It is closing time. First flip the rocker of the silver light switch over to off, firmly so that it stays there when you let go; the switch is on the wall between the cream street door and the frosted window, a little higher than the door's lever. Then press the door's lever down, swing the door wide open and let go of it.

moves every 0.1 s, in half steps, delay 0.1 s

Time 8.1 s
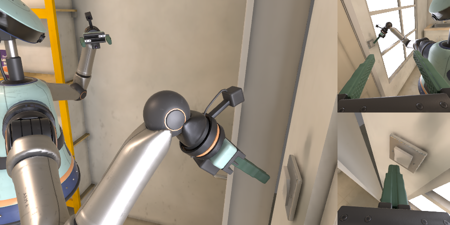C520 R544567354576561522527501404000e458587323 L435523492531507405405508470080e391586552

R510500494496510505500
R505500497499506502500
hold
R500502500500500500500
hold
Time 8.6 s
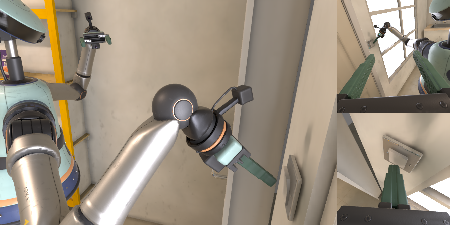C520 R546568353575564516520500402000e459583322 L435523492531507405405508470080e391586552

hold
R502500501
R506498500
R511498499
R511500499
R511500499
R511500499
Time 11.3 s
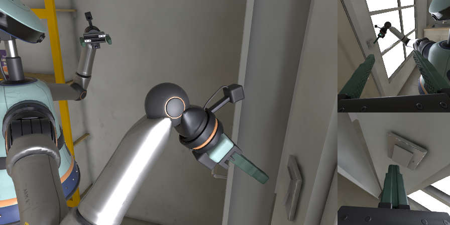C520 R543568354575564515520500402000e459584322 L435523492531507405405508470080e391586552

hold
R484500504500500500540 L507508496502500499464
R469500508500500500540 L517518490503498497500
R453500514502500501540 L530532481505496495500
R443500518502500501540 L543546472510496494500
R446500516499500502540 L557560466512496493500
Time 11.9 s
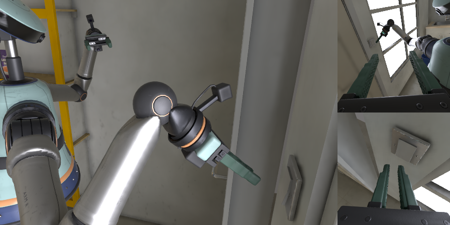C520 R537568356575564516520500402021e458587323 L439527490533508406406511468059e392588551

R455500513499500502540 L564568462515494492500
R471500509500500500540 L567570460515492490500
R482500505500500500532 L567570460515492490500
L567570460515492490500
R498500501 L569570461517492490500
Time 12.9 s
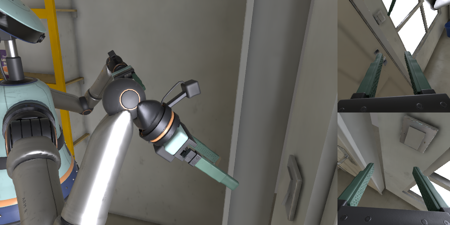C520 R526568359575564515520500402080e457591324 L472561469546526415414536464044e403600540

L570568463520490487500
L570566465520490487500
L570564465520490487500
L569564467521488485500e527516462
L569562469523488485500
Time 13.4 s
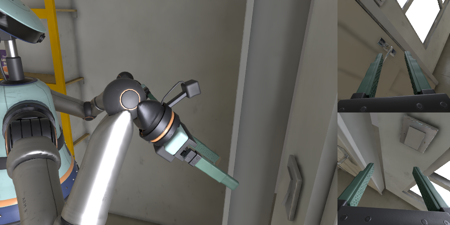C520 R526568359575564515520500402080e457591324 L492581458557534425423554466044e409603532

L569558469523488485500
L569556469523488484500
L568554471526488482500
L565550474526488482500
L563546476526486482500
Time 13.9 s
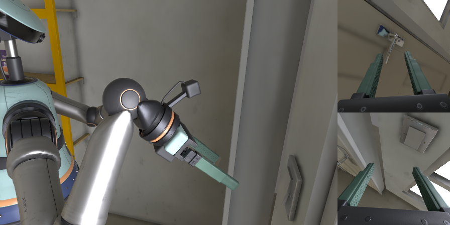C520 R526568359575564515520500402080e457591324 L511597449570539440436572472044e417606521

L560542479528486483500
L557536482528486483500
L549528487525486484500
L538520490521488485500
L529512493516492488500
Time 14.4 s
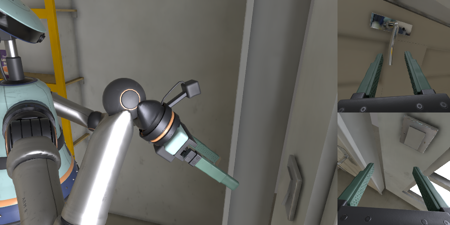C520 R526568359575564515520500402080e457591324 L526607443582539459452586485044e423606509

L519508497513494491500
L511504499507496496500
L504502499502498499500
hold
hold
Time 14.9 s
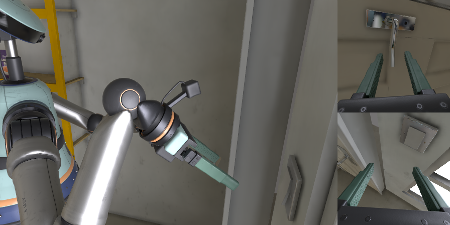C520 R526568359575564515520500402080e457591324 L531609441587537466459591492044e425607504

hold
L510504494
L522510489
L536516481
L545520479
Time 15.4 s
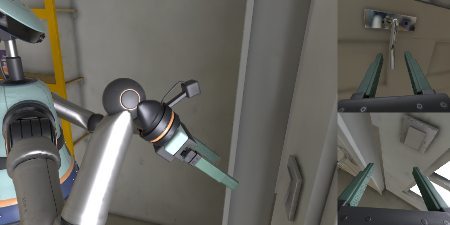C520 R526568359575564515520500402080e457591324 L534611440587537467458591492044e426606502

L545520479
L540516484500498500488
L528512489e517476478
L518506495e513478491
hold
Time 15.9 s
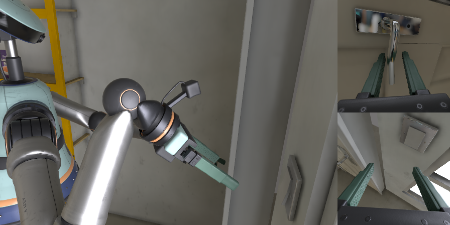C520 R526568359575564515520500402080e457591324 L544616435587537467458591492032e431600493

hold
hold
L500502500500500500468
hold
L500500500
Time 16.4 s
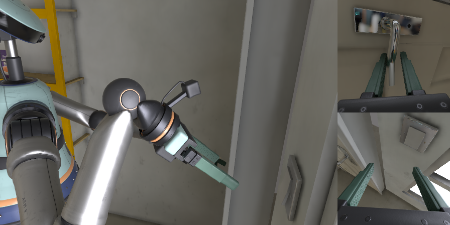C520 R526568359575564515520500402080e457591324 L545616435587537467459591491023e432599492

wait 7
L501496498
hold
hold
hold
L499498498493500502500
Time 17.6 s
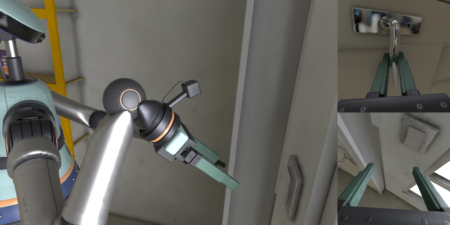C520 R526568359575564515520500402080e457591324 L545616435587537468459591493016e432598492

L499502498487500503500
L497508495476500506500
L498514493466500509500
L496516493464498511500
L496516491462498510500
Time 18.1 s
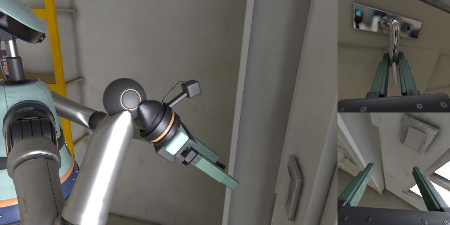C520 R526568359575564515520500402080e457591324 L545618435586535462455587480016e431600492

L495516488462500510500
L495516486464500511500
L495516486464500511500
L495514486466498511500
L497510489475498508500
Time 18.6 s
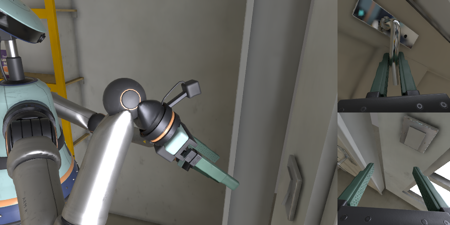C520 R526568360575564515520500402080e457591324 L544622432583529452449573456016e430602493

L498506493484498506500
L497502495491500504500
L494500498
L485500502498502501500
L473500507498506501500
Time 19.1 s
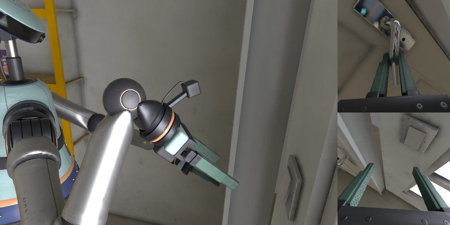C520 R526568359575564515520500402080e457591324 L543624431582525448446563445016e430602493

L457500513499508502500
L443500520499512502500
L429500526501514502500
L422498535504516499500
L420496540511518497500
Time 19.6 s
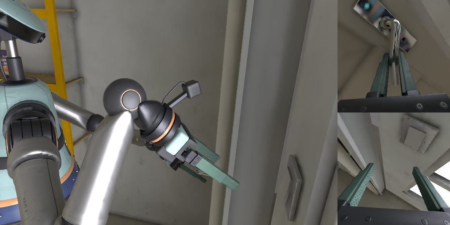C520 R526568359575564515520500402080e457591324 L533624435578525442442564449016e423608507

L421492547518518495500
L424490550519518491500
L426490550519518491500
L427490555521516491500
L428490557522514489500
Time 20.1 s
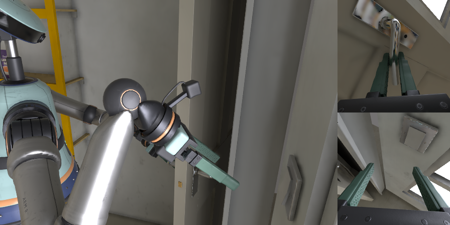C520 R526568359575564515520500402080e457591324 L510622450568529432440575472016e410605530

L429488561522510487500
L433488564522506487500
L436488567525502486500
L437486570525496484500
L441486573526494482500
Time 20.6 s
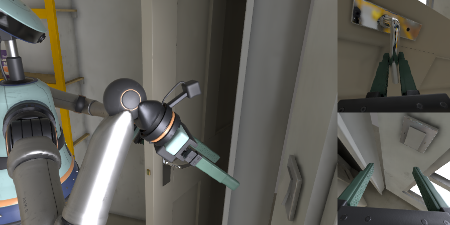C520 R526568360575564515520500402080e457591324 L492619467566536434448586495016e393598546

L442486575524494482500
L444488576517494484500
L446494576511492489500
L447498579508492492500
L451498582506492493500
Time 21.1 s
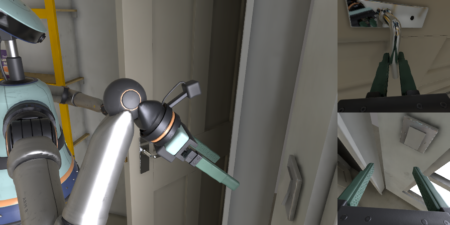C520 R526568359575564515520500402080e457591324 L478616487574536444463592511016e370590555

L452500584505492495500
L456500585505494495500
L459502588504494495500
L463502589504492493500
L465502590506492493500
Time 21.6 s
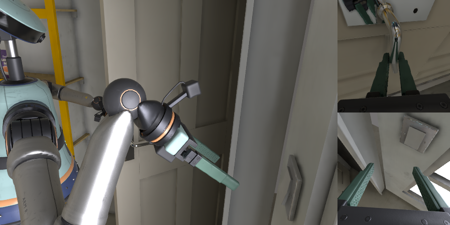C520 R526568359575564515520500402080e457591324 L467616509579534449469594515016e350584555

L470502587504494493500
L476502579502494494500e470498490
L483502570502494494500e477516487
L485502569504496495500e480538482
L485502577504494493500e485552477
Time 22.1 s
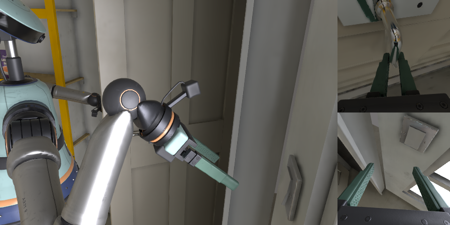C520 R526568359575564515520500402080e457591324 L459615531584530455475595517016e340582552

L488504582502494494500e494556478
L490504576501496496500e507554481
L493504562499498496500e516548486
L497506547e519538491
L499506533501500498500e520530495
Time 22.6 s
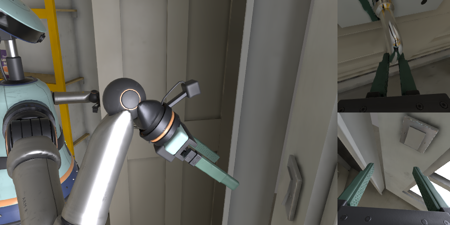C520 R526568359575564515520500402080e457591324 L456615551586526457480596519016e339595547

L502506523e516522496
L502506515500500500500e510516494
L502506509
hold
L504508501
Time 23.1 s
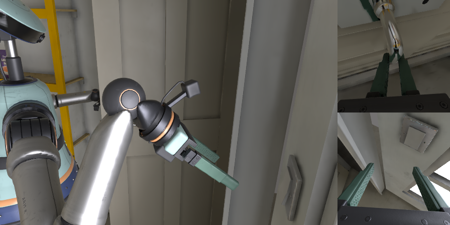C520 R526568359575564515520500402080e457591324 L456614557586525456482596519016e343600547

hold
hold
L502502501500500500500
hold
hold
hold
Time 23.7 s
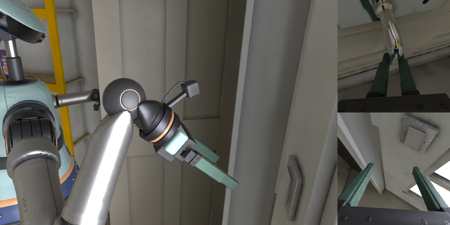C520 R526568359575564515520500402080e457591324 L456614558586524456483597519016e343600547

L501502498499500502518
hold
hold
hold
L500500500500500500513
L494498507500498500500
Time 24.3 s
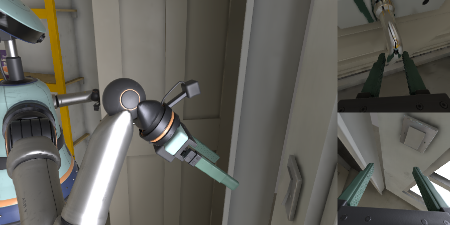C520 R526568359575564515520500402080e457591324 L456615557586525456482596519034e343600547

L485494517
L465480530501498502500e487502494
L441464542503498503500e481508486
L425456538507496506500e468504481
L416448525511492511460e450488480
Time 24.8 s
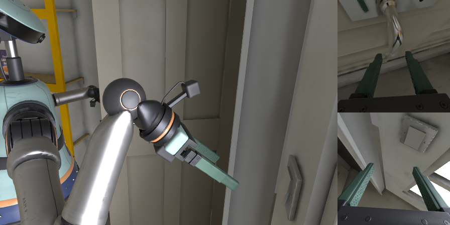C520 R526568359575564515520500402080e457591324 L448610563587526458480596520047e340600545

L415444506517488515460e436480476
L418440488518488517460e438484470
L423436471516490517467
L431436458515490514500
L436434447513490512500
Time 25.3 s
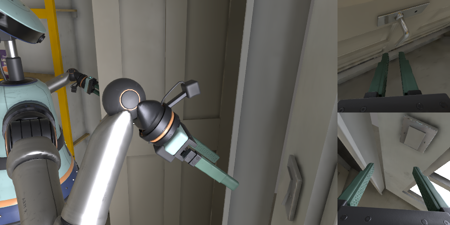C520 R526568359575564515520500402080e457591324 L426595564586543471466589530015e325597538

L444434439511492511500
L453432431513492512500
L460432425513492514500
L472434422515492514500
L482434421515492514500
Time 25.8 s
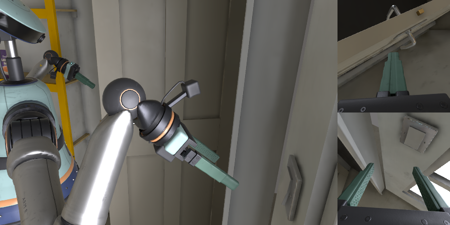C520 R526568359575564515520500402080e457591324 L411577548582555486453580538000e321598534

L497434418515490514500
L512436418516488517500
L531442425518488517500
L545448434520488518500
L560456448520488518500
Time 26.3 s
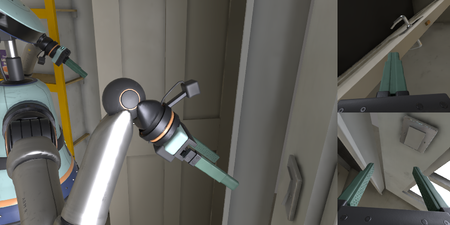C520 R526568359575564515520500402080e457591324 L412561527573568505437565543000e328573548

L572462464522486518500
L572474489521484520500e594366499
L563484511523484521500
L543492526520488518500
L518496532515490512500
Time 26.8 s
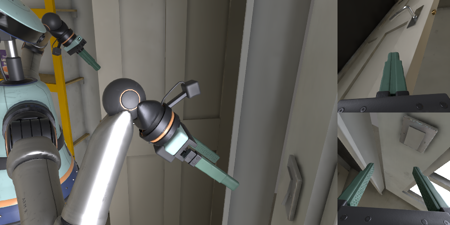C520 R526568359575564515520500402080e457591324 L429552521557577529421542544000e350534550

L503498528
L499500520
L495502526500500500500
L490500537
L487500548
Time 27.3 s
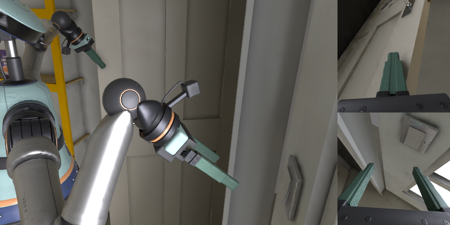C520 R526568359575564515520500402080e457591324 L431552528551578537416534543000e352533550

L486500560
L485500562
L486500560
L489500557502500501500
L490500558
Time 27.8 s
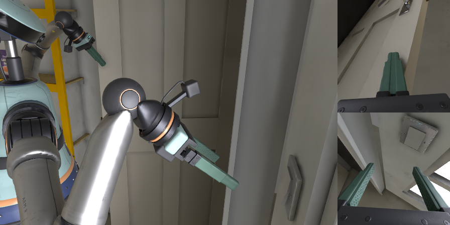C520 R526568359575564515520500402080e457591324 L428552542551578536417534543000e345542552

L492500560
L491500562
L494500561
L496500559
L497500557
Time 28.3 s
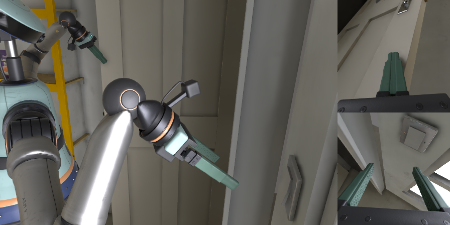C520 R526568359575564515520500402080e457591324 L426552557551578536417534544000e342548553

L496500559
L498500560e503514505
L498500562
L500502560
L501500558
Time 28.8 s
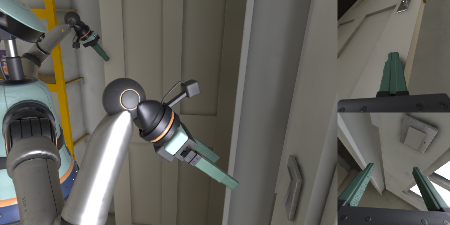C520 R526567359575564515520500402080e457591324 L426552574551578536417534544000e341551554

L503500551
L502500544
L503500534
L504498524
L502498515
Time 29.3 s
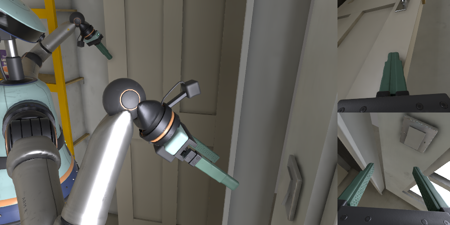C520 R526568359575564515520500402080e457591324 L426552587551578536417534544000e343551554

hold
L495500496
L489500489500500500528
L474500474
L460500458500500500540
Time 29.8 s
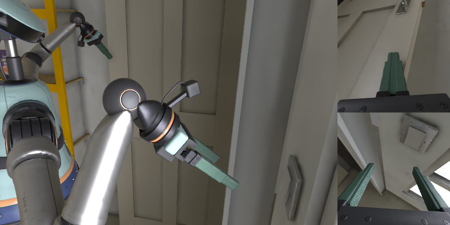C520 R526568359575564515520500402080e457591324 L426551588551578537417534544002e342551554

L452500447500500500540
L448500446500500500540
L460500458500500500540
L474500472499500502540
L487500486498500501533
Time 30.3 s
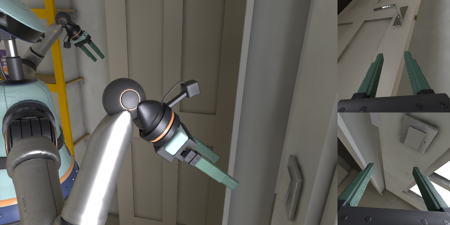C520 R526568359575564515520500402080e457591324 L414551576551577538417534544047e335558552

hold
hold
hold
hold
hold
hold
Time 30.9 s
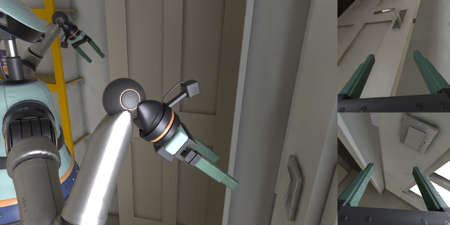C520 R526568359575564515520500402080e457591324 L412551575551578537417534543080e335558552

L502502501
hold
hold
hold
hold
hold
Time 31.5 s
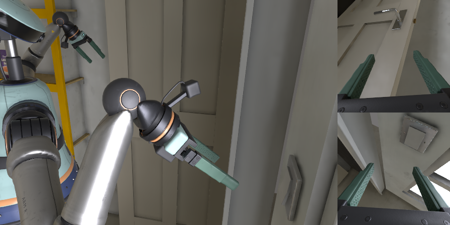C520 R526568359575564515520500402080e457591324 L412552575551578537417534544080e335558552

hold
hold
hold
hold
hold
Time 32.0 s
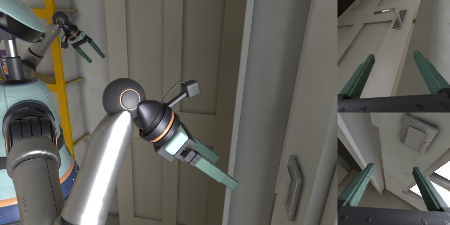C520 R526568359575564515520500402080e457591324 L412552575551578537417534544080e335558552

done
